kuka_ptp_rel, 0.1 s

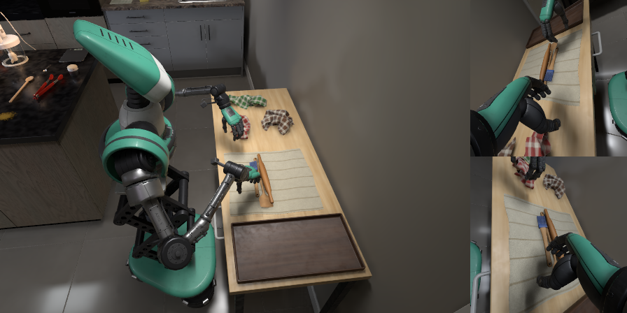R joints 26 49 -37 128 54 -70 2, 385 -95 941, -1 0 -100, 62 79 -1, 60, tips 15 9 124, 21 84 126, 4 84 125, -13 85 122, -27 87 109. L joints -6 53 5 133 73 -75 -22, 353 214 964, 0 0 -100, -57 82 0, 60, tips 15 -10 124, 21 -84 125, 4 -84 125, -13 -85 122, -28 -86 109. Torso joints 318. Base. Camera 268 -848 1863, 7 71 -70, 99 -10 0

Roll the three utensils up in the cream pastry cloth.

R: PTP_REL {A1 -0.73, A2 1.62, A3 0.48, A4 0.16, A5 3.42, A6 1.42, A7 -4.81}
R: GRIP(59.8)
L: PTP_REL {A1 1.95, A2 -0.26, A3 -2.78, A4 -0.56, A5 0.66, A6 -0.19, A7 -2.42}
L: GRIP(59.9)
